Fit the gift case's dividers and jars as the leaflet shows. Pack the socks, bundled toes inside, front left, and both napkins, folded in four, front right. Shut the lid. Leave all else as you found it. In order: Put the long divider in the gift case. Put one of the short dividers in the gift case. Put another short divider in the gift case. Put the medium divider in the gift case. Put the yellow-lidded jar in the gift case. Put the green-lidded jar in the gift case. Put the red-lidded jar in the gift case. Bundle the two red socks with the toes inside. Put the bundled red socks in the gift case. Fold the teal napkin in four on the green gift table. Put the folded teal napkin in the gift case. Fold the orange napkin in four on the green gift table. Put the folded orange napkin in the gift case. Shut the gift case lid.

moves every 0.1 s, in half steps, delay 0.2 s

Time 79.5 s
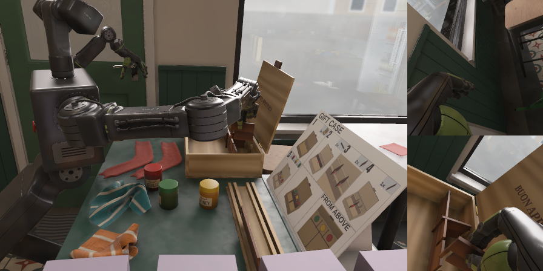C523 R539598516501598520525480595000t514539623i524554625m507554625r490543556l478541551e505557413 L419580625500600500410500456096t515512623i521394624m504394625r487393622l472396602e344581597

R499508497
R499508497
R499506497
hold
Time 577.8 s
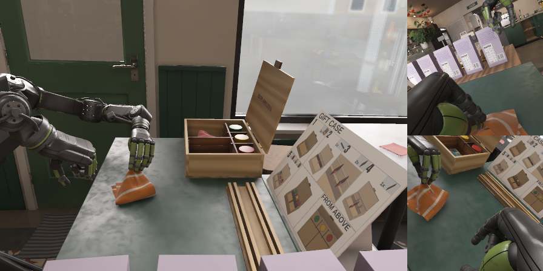C523 R434591400491598515587500549019t515523624i515571626m506544574r490541566l478539559e372553319 L449617462491580441464553577000t511458625i520455624m504449627r487452621l472451609e388603554

L494496498493498510500
L496498499496498507500
L497498501498500503500
L497498501
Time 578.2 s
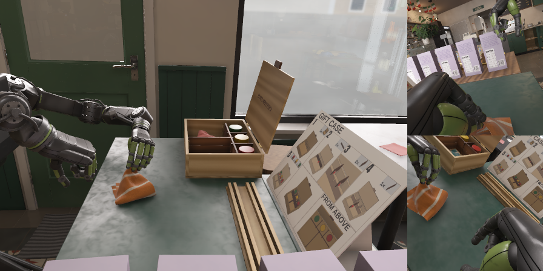C523 R434591400491598515587500549019t515523624i515571626m506544574r490541566l478539559e372553319 L448616461483575436458553573000t511458625i520455624m504449627r487452621l472451609e388604553

hold
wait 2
L496496502
L495492504
L494490506
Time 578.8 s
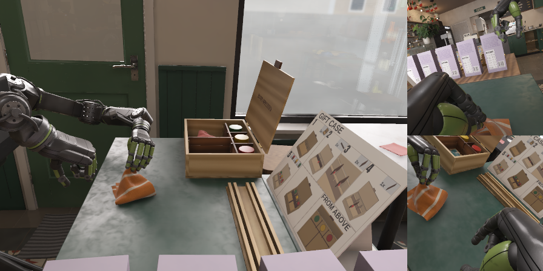C523 R434591400491598515587500549019t515523624i515571626m506544574r490541566l478539559e372553319 L448616461482574435457553573000t511458625i520455624m504449627r487452621l472451609e388605553

L491488506
L487490508
L486494510
L485500512
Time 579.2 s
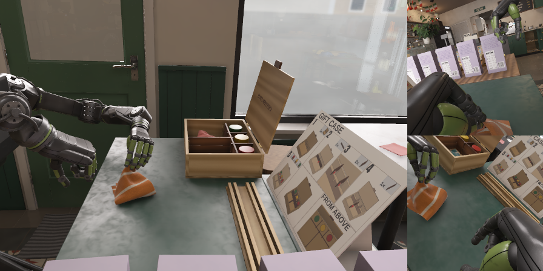C523 R434591400491598515587500549019t515523624i515571626m506544574r490541566l478539559e372553319 L447614462482574435457553573000t511458625i520455624m504449627r487452621l472451609e387604554

L486502510
L492506509503500495500
L498510506505502489500
L502512504505502489500
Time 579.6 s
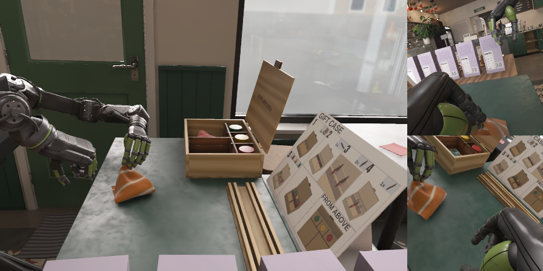C523 R434591400491598515587500549019t515523624i515571626m506544574r490541566l478539559e372553319 L444614464482574435457553573000t511458625i520455624m504449627r487452621l472451609e384604557

L506510502505500489500
L509508501505500492500
L511508502504502493500
L512506503503500492500
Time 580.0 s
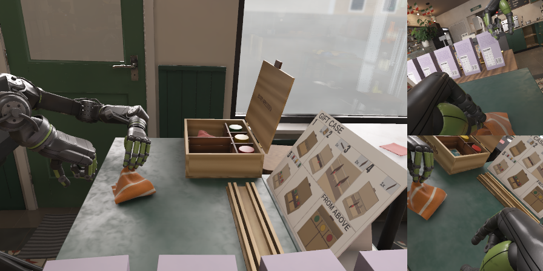C523 R434591400491598515587500549019t515523624i515571626m506544574r490541566l478539559e372553319 L445617465488578438461554575000t511458625i520455624m504449627r487452621l472451609e384604557

L512506503503500492500
L511506502504500491500
L512506500504500491500
L511508502504500491500
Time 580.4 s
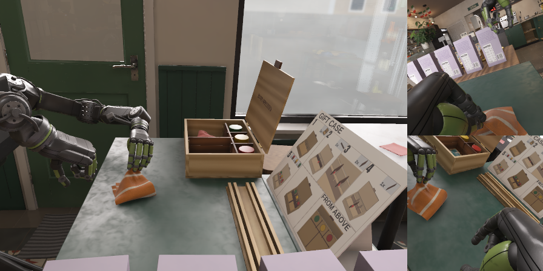C523 R434591400491598515587500549019t515523624i515571626m506544574r490541566l478539559e372553319 L448619465492580441465554577000t511458625i520455624m504449627r487452621l472451609e385605555

L511508502504500491500
L509508501504500491500e503496499
L508510503505500489500
L508510503503500488500
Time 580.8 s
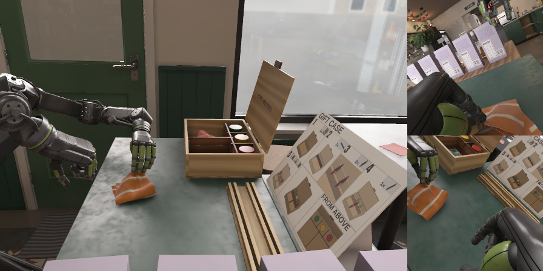C523 R434591400491598515587500549019t515523624i515571626m506544574r490541566l478539559e372553319 L451621466498582443469554578000t511458625i520455624m504449627r487452621l472451609e386605554

L508510503502500489500
L506510502505500489500
L506512502505500489500
L503512502505500489500
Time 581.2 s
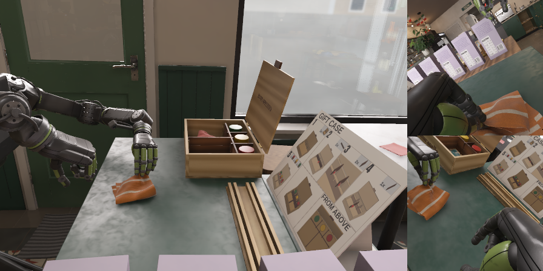C523 R434591400491598515587500549019t515523624i515571626m506544574r490541566l478539559e372553319 L454624466504584445473554580000t511458625i520455624m504449627r487452621l472451609e386606554

L503510502504500491500
L502506501503500492500
L500504500
L499500502501500498500
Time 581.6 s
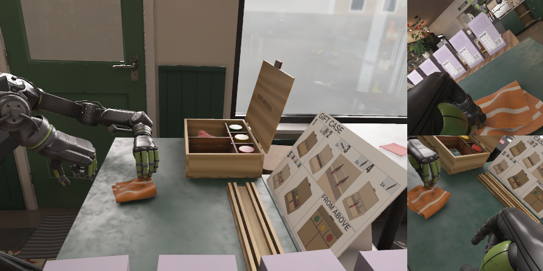C523 R434591400491598515587500549019t515523624i515571626m506544574r490541566l478539559e372553319 L455627466511585448478553582000t511458625i520455624m504449627r487452621l472451609e386607554

hold
hold
hold
L497498501
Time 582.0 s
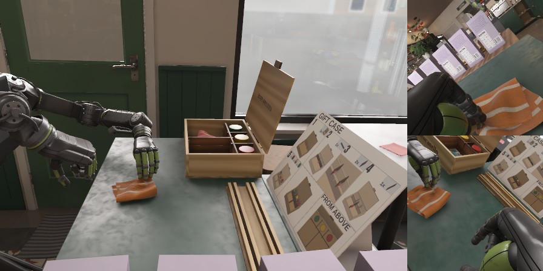C523 R434591400491598515587500549019t515523624i515571626m506544574r490541566l478539559e372553319 L456628466513585449479552582000t511458625i520455624m504449627r487452621l472451609e386607553

L496498499
L493500500
L492502502
L492502502
L490502501
L487502501
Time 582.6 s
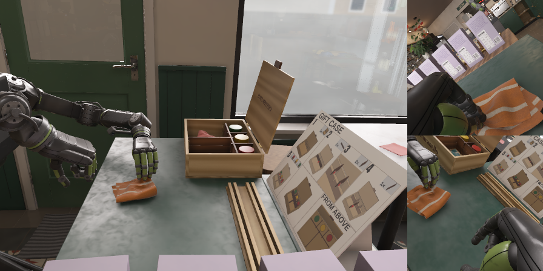C523 R434591400491598515587500549019t515523624i515571626m506544574r490541566l478539559e372553319 L455628466513585449478552582000t511458625i520455624m504449627r487452621l472451609e385607554

L487502501
L490500501
L491498499
L494498498
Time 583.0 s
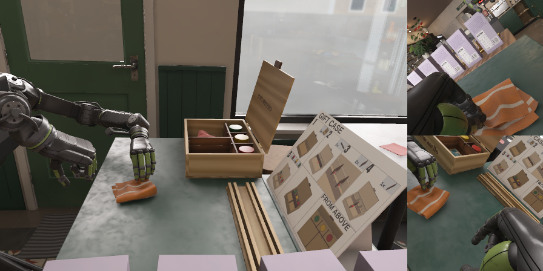C523 R434591400491598515587500549019t515523624i515571626m506544574r490541566l478539559e372553319 L453629466513585449478552582000t511458625i520455624m504449627r487452621l472451609e384607555

L496500499
hold
L497498501
hold
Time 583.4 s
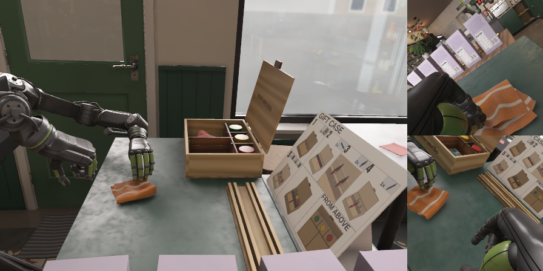C523 R434591400491598515587500549019t515523624i515571626m506544574r490541566l478539559e372553319 L451629466513585449478553582000t511458625i520455624m504449627r487452621l472451609e383608555

hold
L499496502t505483494i500503498m501507496r500499501l500498500
L498492503t505496498i500493501m500497498r500491501l499491501
L497492505t504512500i501482502m500489498r499484501l499480501
L497492505t504518500i501478502m500485498r500483500l500480500
Lt504518500i500480500m500487499r501490499l501488499
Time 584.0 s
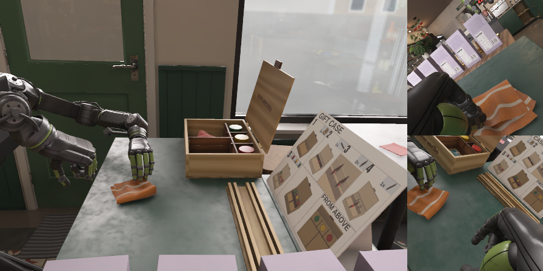C523 R434591400491598515587500549019t515523624i515571626m506544574r490541566l478539559e372553319 L451629466513585449478552582000t511458624i521454624m504447627r487450622l472448609e383607556

L499494504t501509500i500490499m500493500r501494499l501496499
Lt500502500i500498499
Li500501500r500498500
hold
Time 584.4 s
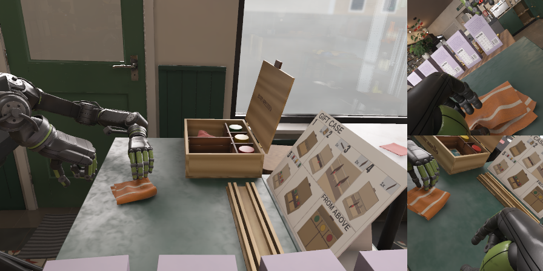C523 R434591400491598515587500549019t515523624i515571626m506544574r490541566l478539559e372553319 L451628467513585449479553582029t516476624i521431626m504432625r488433621l472429609e383607556

L497498501
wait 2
L496496509t500505500i500494500m500494500r500494500l500494500
L496492517t500517500i500482500m500483500r500483500l500482500
L496486521501500498500t500520500i500480500m500482500r500483501l500482500
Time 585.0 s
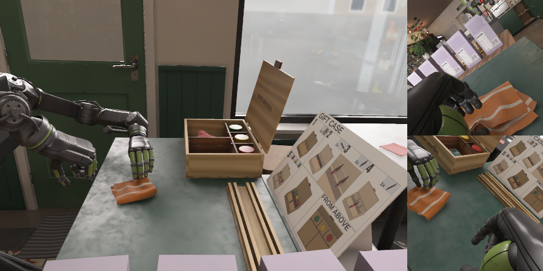C523 R434591400491598515587500549019t515523624i515571626m506544574r490541566l478539559e372553319 L451627467513585449479553582029t515475624i521431626m504431625r488431621l472429609e383607556

L497480519504496501500t500515500m500486500r500485500l501489499
L497470512509486504500
L497464505516478505500l500497499e504446527
L497468501516476505500i500499500l500498499e506446523
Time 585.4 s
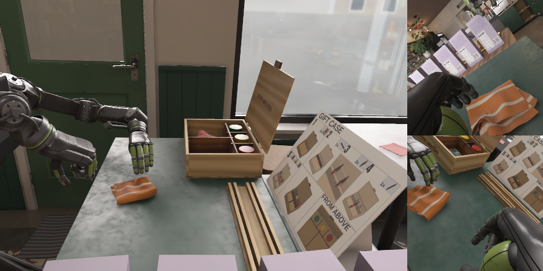C523 R434591400491598515587500549019t515523624i515571626m506544574r490541566l478539559e372553319 L451624472514586452476550583069t515495625i521411626m504412625r487411622l472410609e381605558

L497478498513474506500e506460513
L495484497513474506500
L494486494510474507500
L495488492510474507500l500501500
